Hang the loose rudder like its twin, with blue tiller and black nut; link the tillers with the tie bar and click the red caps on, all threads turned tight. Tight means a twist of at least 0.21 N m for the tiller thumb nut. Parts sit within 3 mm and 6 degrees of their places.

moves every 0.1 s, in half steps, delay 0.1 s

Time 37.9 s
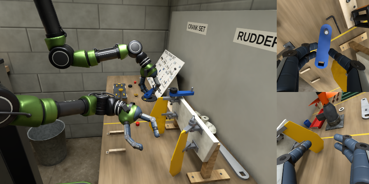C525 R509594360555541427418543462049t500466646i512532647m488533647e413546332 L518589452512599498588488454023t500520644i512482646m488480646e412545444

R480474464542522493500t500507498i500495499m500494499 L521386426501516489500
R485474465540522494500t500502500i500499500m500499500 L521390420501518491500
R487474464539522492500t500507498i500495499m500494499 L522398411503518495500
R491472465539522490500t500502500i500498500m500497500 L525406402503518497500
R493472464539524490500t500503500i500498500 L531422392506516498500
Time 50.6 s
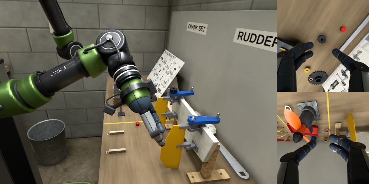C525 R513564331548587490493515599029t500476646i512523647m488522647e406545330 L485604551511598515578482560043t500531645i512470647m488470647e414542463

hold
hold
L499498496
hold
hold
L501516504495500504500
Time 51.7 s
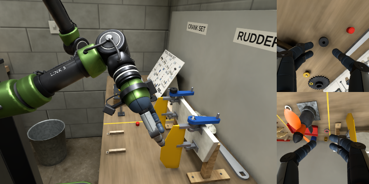C525 R513564331548587490493515599029t500476646i512523647m488522647e406545330 L486614553502600504579496561043t500531645i512470647m488470647e420538471

L504548505490500509500
L500538500
L499532498
L499528498500500500500
L499520498
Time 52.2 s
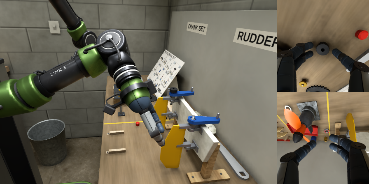C525 R513564331548587490493515599029t500476646i512523647m488522647e406545330 L487624554497600498579504561043t500531645i512470647m488470647e428531482

hold
hold
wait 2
Lt500497501i500505500m500505500
Lt500496501i500506500m500506500
hold
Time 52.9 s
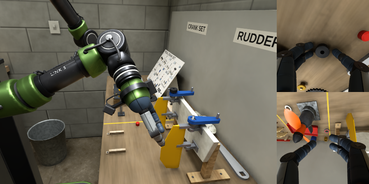C525 R513564331548587490493515599029t500476646i512523647m488522647e406545330 L487627554497600498579504561042t500530645i512471647m488471647e429530483

Lt500495500i500506500m500506500
Lt500494500i500506500m500506500
Lt500494500i500506500m500506500
Lt500494500i500506500m500506500
Lt500499499i500501499m500502499
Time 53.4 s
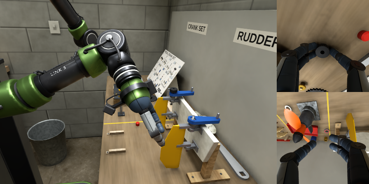C525 R513564331548587490493515599029t500476646i512523647m488522647e406545330 L487627554497600498579504561027t500523646i512479647m488479647e429530483

Lt500491497i500507498m500507498
Lt500483493i500513495m500512495
Lt500477490i500517493m500517493
Lt500479491
Li500517494
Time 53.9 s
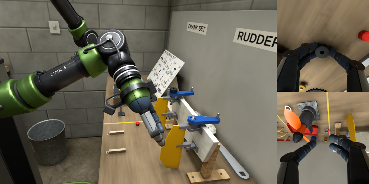C525 R513564332548587490493515599029t500476646i512523647m488522647e406545330 L487627554497600498579504561023t500521645i512481647m488481647e429530483

Lm500517493
Lt500480492
hold
R498502501 L497494499
R497514516506496505500 L497480499
R494530535510492512500 L499464496
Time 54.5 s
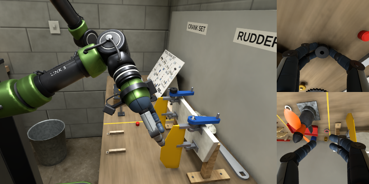C525 R513564332548587490493515599029t500476646i512523647m488522647e406545330 L487627554497600498579504561022t500521644i512481646m488481646e429530483

R489548558516488516500 L506446487503502495500
R484560576517486520500 L516436472505504490500
R478570589519486519500 L531434446509510482500
R475572594516486518500 L544438421516514476500
R473574595514486512500 L551442402517518476500
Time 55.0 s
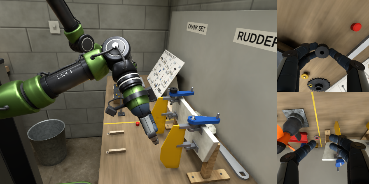C525 R510574345539592501484505599029t500476646i512523647m488522647e408545330 L490617551502600500580499559022t500521644i512481646m488481646e424536475

R474574596513488506500 L553440395519520475500
R476574596509490503500 L553440395519522479500
R478574597508490499500 L551440396517524482500
R482572594508492499500 L551440396514526485500
R482568590508492499500 L551440396511526488500
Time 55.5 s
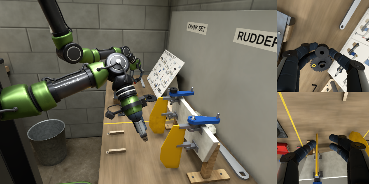C525 R505590366533594512476496597029t500476646i512523647m488522647e410546330 L502604530518597513586478545022t500520644i512481646m488481646e414543456

R484556574509494501500 L551440396510526491500
R485544559508494504500 L549440396508528493500
R490526535 L546440395507528496500
L544438396505530496500
L543442396504530499500
